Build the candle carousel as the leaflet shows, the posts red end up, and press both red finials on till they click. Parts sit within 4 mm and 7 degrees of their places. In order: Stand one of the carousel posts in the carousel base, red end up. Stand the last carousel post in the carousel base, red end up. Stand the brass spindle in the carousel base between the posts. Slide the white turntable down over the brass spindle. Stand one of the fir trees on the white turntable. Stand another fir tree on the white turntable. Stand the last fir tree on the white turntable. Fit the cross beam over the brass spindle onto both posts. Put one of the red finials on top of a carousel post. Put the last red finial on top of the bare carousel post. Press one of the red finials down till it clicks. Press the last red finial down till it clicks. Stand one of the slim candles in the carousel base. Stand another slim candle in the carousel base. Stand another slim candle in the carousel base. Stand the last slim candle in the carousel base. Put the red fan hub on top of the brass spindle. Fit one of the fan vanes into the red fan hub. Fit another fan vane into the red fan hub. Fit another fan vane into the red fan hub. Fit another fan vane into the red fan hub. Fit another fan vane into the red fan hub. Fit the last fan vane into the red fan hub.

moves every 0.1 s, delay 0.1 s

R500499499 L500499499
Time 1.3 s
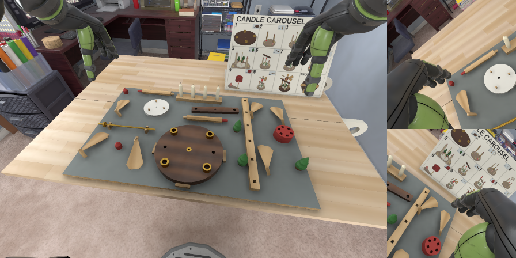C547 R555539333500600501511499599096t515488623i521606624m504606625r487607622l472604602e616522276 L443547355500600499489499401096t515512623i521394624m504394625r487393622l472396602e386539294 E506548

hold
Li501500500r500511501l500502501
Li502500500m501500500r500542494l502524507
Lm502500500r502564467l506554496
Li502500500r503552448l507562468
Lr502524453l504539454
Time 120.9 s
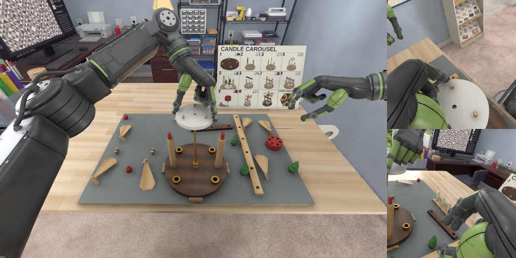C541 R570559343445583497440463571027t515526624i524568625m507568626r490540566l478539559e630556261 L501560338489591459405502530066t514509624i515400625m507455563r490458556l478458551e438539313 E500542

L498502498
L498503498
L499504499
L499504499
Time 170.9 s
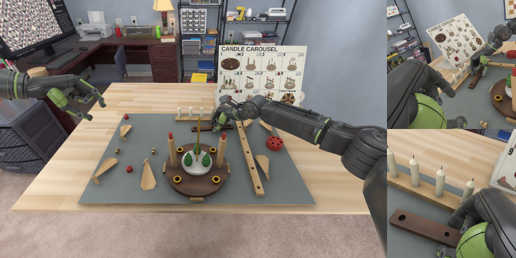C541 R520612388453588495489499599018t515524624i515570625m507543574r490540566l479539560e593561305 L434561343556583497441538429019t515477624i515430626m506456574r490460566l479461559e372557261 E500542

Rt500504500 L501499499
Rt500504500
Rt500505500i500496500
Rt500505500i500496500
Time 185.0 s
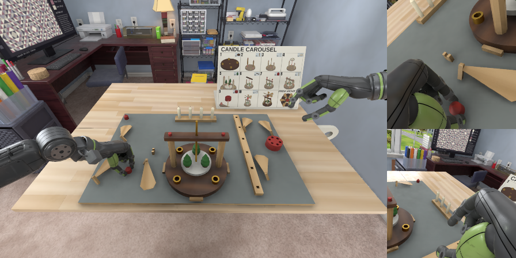C541 R571559344444583497441463571020t515523624i516571625m506544574r490540566l479539559e631548259 L446614334518598489450500413008t515473625i516443626m506456573r490460565l479461558e372564263 E500542

Lt501481495m500500497r500500497
Lm500500497r500500497l501499497
Lm500500497
Lm500500497r499500497l500500498
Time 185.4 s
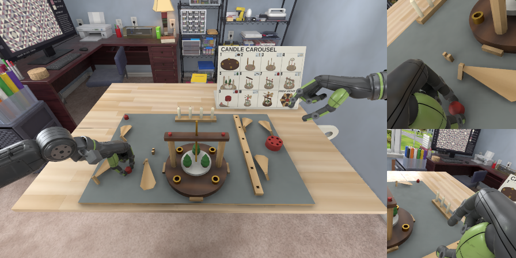C541 R571559344444583497441463571020t515523624i516571625m506544574r490540566l479539559e631548259 L446614334518598489450500413007t515472625i516444625m506456569r491460561l480460555e372564263 E500542

L500499499t501481494m500500497r499500497l500500498
L500490499
L501478499t502483495i502512496m500500497r500499497l500499498
L505469496501498500500t502490498i502509498m500500497
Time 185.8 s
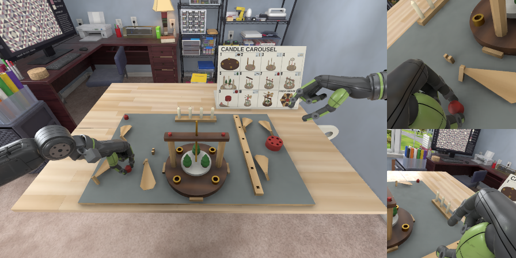C541 R571559344444583497441463571020t515523624i516571625m506544574r490540566l479539559e631548259 L446611334518598489450500413006t515470625i516442625m506456566r490460558l479460553e372564262 E500542

L510465491500496500500t501492498i501508498l500499499
L516460487500495500500i501510497r500498500
L521455486500494500500t501490498i501511496
L523452485500493500500t501488497i502512496r500498500
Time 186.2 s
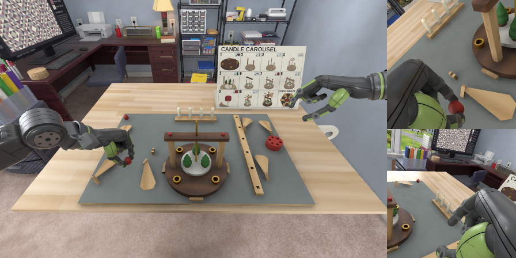C541 R571559344444583497441463571020t515523624i516571625m506544574r490540566l479539559e631548259 L451595330519598491455500410007t515471625i516442626m506456564r490458557l479459552e372560264 E500542

L524452485500493500500t501486496i502513495e508487523
L523453484500494499500t502484496i502514495m500499499r499499499e513483526
L524453484499494499500t503483495i503515494l500499499e517482531
L528457486499493500500i503516494e523480538
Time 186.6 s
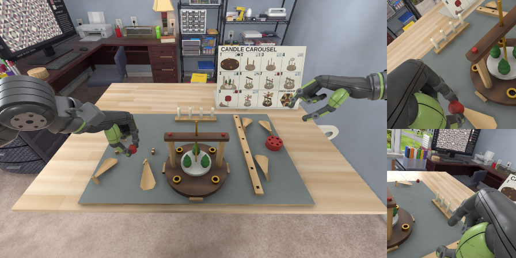C541 R571559344444583497441463571020t515523624i516571625m506544574r490540566l479539559e631548259 L462575324520598494465501406007t515471625i516443626m506455563r490457557l478459552e376555273 E500542

L535463487500493500500t502483495r500500499e531475541
L543474492500493500500e540475544
L550486496499493500500
L553494499500493499500
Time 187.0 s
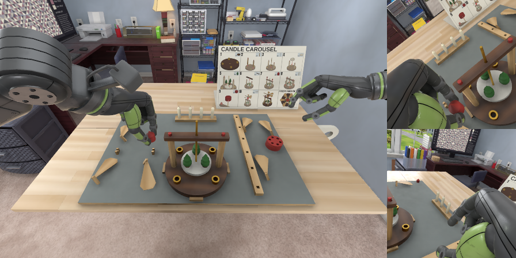C541 R571559344444583497441463571020t515523624i516571625m506544574r490540566l479539559e631548259 L479561320520598495476500403007t515471625i517443626m506455563r490457556l478458551e389545291 E500542

L553498500500493499500t502485496i502513495
L553499500500493499500t502487497i501512496
L552500501500493500500t502491498i501508497
L548504509500493500500m500501501r500500501l500501501
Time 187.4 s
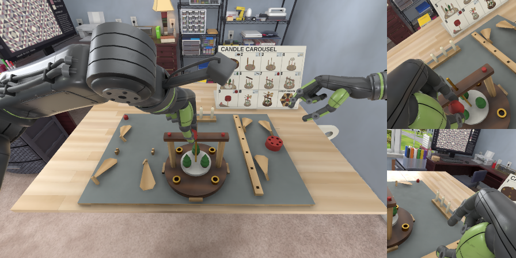C541 R571559343444583497441463571020t515523624i516571625m506544574r490540566l479539559e631548259 L502560320520598497486500401007t515471625i516442626m506455563r490457556l478458551e413538307 E500542

L543507519501493499500m500501502r500501501
L530511529501493499500t501490498i501510497e531500506
L517514533500494499500t501489497i501511496
L507515524t501487497i502513496m500500499r500499500
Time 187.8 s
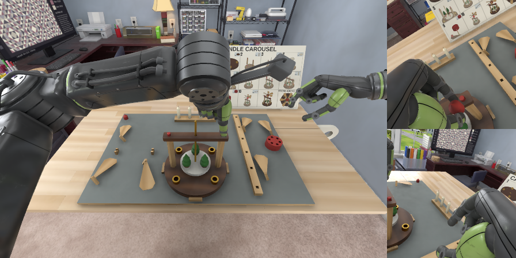C541 R570559343444583497441463571020t515523624i516571625m506544574r490540566l479539559e630547259 L519564330520598499497500400007t516471625i516442626m506456564r490458557l478459551e432535312 E500542

L502515512501499499500t501486496i502514495r500499499l501499500
L500509504501499500500t501488497i502513496
Lt501491498i501509497
Lm500500501r500501500
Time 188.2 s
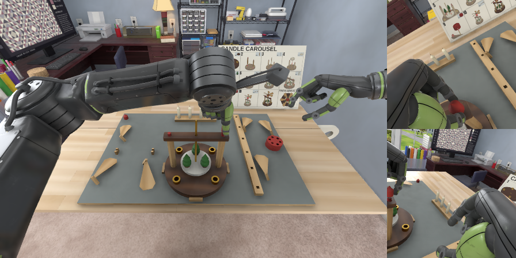C541 R570559343444583497441463571020t515523624i516571625m506544574r490540566l479539559e631547259 L521569336520598500500500400007t516471625i516442626m507456563r490457556l478458551e435539313 E500542

Lr500501501l500501501
hold
hold
L497499499
hold
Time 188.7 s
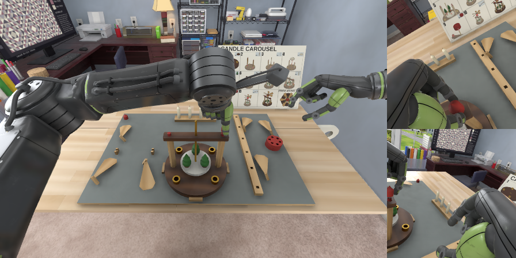C541 R570559343444583497441463571020t515523624i516571625m506544574r490540566l479539559e631547259 L521569336520598500500500400007t516471625i516442626m507456564r490458557l478459552e435539313 E500542

hold
hold
L498500500500500501500
L498502500501500503500
L498502499501500503500
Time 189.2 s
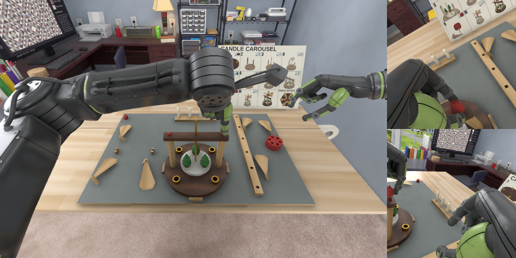C541 R570559343444583497441463571020t515523624i516571625m506544574r490540566l479539559e631547259 L520570336520598500500500400007t516471625i516442626m507456564r490458557l478459552e435539313 E500542

L498502499501500502500
L498502500
L499502499
L499502499
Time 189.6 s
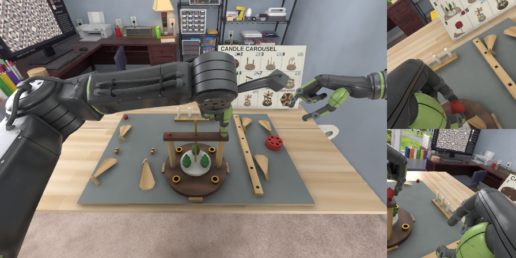C541 R570559343444583497441463571020t515523624i516571625m506544574r490540566l479539559e631547259 L520571336516599501500501400007t516471625i516442626m507456564r490458557l478459552e435538313 E500542

L499502499
L499504499
L499505499
hold
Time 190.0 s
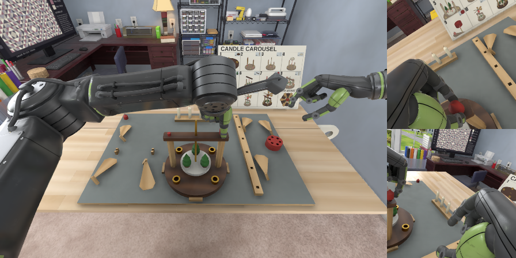C541 R570559343444583497441463571020t515523624i516571625m506544574r490540566l479539559e631547259 L520573336516599501500501400007t516471625i516442626m507456564r490458557l478459552e435539313 E500542

hold
Lt500491498m500500501
hold
Lt500493499i501507498
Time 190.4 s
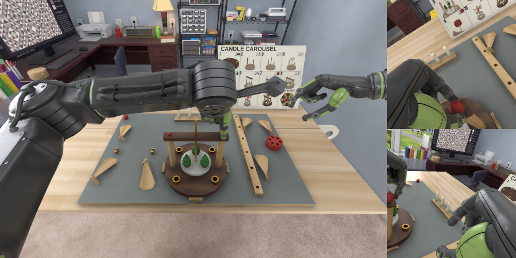C541 R570559343444583497441463571020t515523624i516571625m506544574r490540566l479539559e631547259 L520574336516599501500501400007t516471625i516442626m507456564r490458557l478459552e435540313 E500542

Lt500498499i500502499
Lt501501500i500499500m500500499
Lt501503500i500497500
Lt500505500i499495500
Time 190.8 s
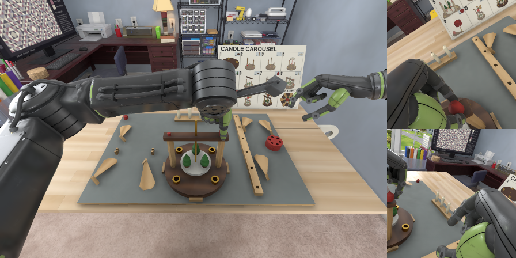C541 R570559343444583497441463571020t515523624i516571625m506544574r490540566l479539559e631547259 L520574336516599501500501400009t515472625i516441626m507456565r490458557l478459552e435540313 E500542

Lt500509499i499487499m500501503r500501504l500501503
Lt499504499i499490499m500502504l500501504
Lt500500499i500494500m500501507l500501503
Lt500497500r500500502
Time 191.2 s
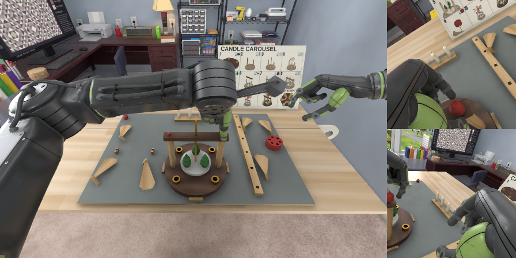C541 R570559343444583497441463571020t515523624i516571625m506544574r490540566l479539559e631547259 L520574336516599501500501400021t515479624i515431625m507457567r490459560l478460555e435540313 E500542

Lm500499505r500500502l501500502
Lm500500502
Lm499500502r500500502
Lr500500502l500500502
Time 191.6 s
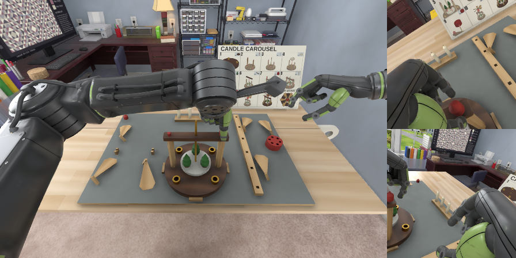C541 R570559343444583497441463571020t515523624i516571625m506544574r490540566l479539559e631547259 L520574336516599501500501400018t515476624i515430626m507457573r490459563l479460557e435540313 E500542

L498497498m500499501r500500502
L498488493
L496478493500499500500r500501501
L490480511500497500500r500501501l501501501
L483487533500496500500
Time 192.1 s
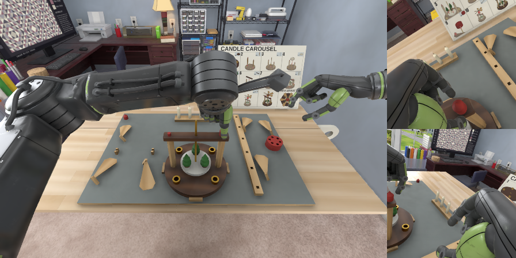C541 R570559343444583497441463571020t515523624i516571625m506544574r490540566l479539559e631547259 L519569335516599501500501400018t515476624i515430626m507456574r490459565l478460559e435537313 E500542

L476494545500495499500e486500498
L471499546500494499500e485503498
L464505540501493500500e481506497
L460511534501493500500e477510496
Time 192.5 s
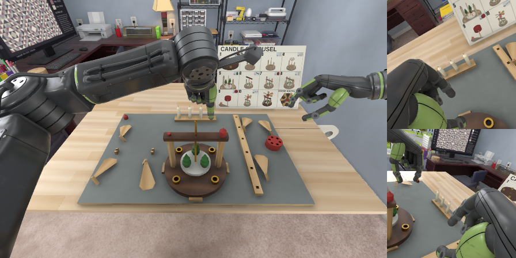C541 R570559343444583497441463571020t515523624i516571625m506544574r490540566l479539559e631547259 L510566352517599502508501400018t515476624i515430626m507456574r490460566l479461560e430537312 E500542

L457513531501494499500e475512495
L456515529500494499500e476511494
L456516529500494499500
L456516529501494499500
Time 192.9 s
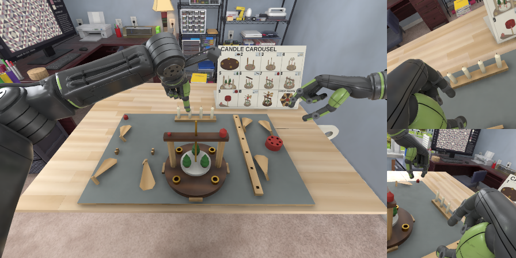C541 R570559343444583497441462571020t515523624i516571625m506544574r490540566l479539559e631547258 L492572367517598504518501402018t515476624i515430626m507456574r490460566l479461560e419542310 E500542

L456515529501494500500
L456515529500494500500
L456515529500494499500
L456515529501493499500
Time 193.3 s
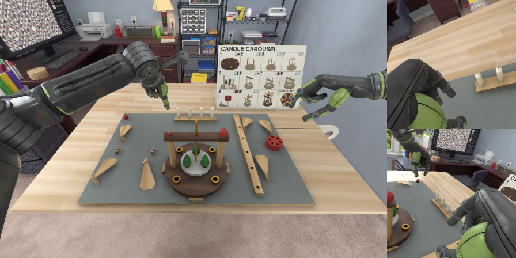C541 R571559343444583497441463571020t515523624i516571625m506544574r490540566l479539559e631547258 L473579381517598505526501404018t515476624i515430626m507456574r490460566l479461560e411547307 E500542

L456516528501493500500e494506498
L456517527501494500500e496505498
L455518523501494499500e494508496
L453521518500494499500e494511496
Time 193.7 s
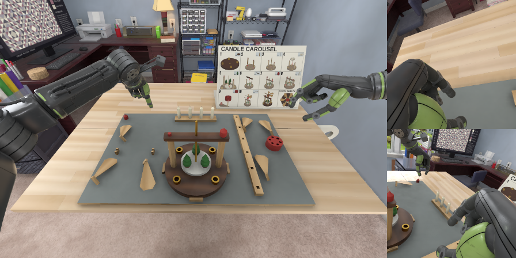C541 R571559343444583497441463571020t515523624i516571625m506544574r490540566l479539559e631547258 L454587394518598507535501406018t515476624i515430626m507456574r490460566l479461560e408550305 E500542

L452524514500494500500e494511496
L453525511501494500500e494512496
L455525509501494499500e495510497
L459523507501494499500e497509498
